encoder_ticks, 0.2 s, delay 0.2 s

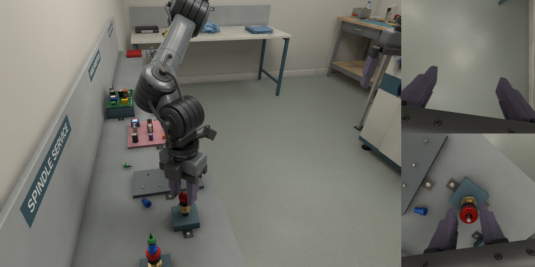R joints 24 34 9 40 -59 -58 85, 455 -561 990, 0 0 -100, 81 59 0, 36. L joints 91 1 -109 76 -70 6 -49, 494 -31 1205, 0 -2 -100, -57 -82 2, 94. Torso joints 741. Base. Camera 873 -698 1436, -78 33 -53, 39 92 1
2320,2439,2145,2504,1381,1383,3011,36,3083,2061,802,2912,1252,2112,1488,94,741,0,0,2048

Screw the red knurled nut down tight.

2351,2480,2016,2478,1342,1480,2690,36,3083,2061,802,2913,1252,2112,1488,94,741,0,0,2048
